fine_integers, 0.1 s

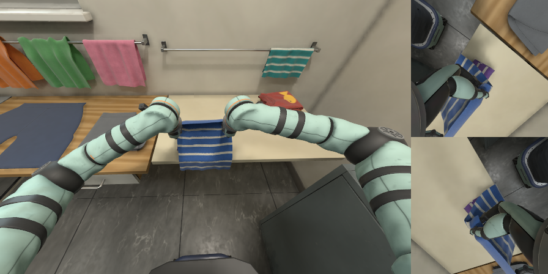R 616 -111 898, 93 12 -34, -33 -5 -94, 0, tips 14 33 105, 18 42 106, 3 37 105. L 617 82 897, 93 -13 -34, 33 -5 94, 0, tips 13 -33 106, 17 -42 105, 2 -40 106. Base. Head -3 34. Camera 204 -5 1272, 67 -4 -74, -5 -100 1
61565,-11134,89785,-15346,13417,-9500,0,1415,3314,10507,1789,4224,10550,261,3670,10464,61660,8184,89714,15397,13318,9397,0,1328,-3320,10598,1710,-4174,10531,166,-4011,10576,0,0,0,-504,6010

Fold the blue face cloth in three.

63067,-11221,88464,-15569,13674,-9248,59,1540,5493,9587,1584,2743,9820,423,3132,10196,63177,8195,88501,15587,13503,9229,0,1536,-5845,9573,1625,-2831,9923,442,-3163,10112,-24,-1,0,-503,6006
